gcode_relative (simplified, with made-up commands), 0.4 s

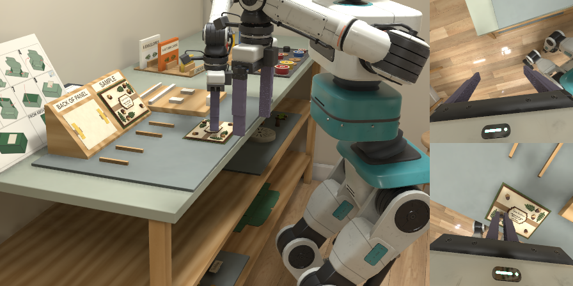R 414 -79 46, 0 0 -100, -13 -99 0, 12. L 400 345 206, 0 0 -100, -57 -82 0, 126. Base. Camera 671 1548 626, -15 -92 -36, -99 15 2

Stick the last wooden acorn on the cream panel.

T1 G91 G1 X1.1 Y-0.1 Z-6.5 A0.0 B0.0 C0.0 S8.0
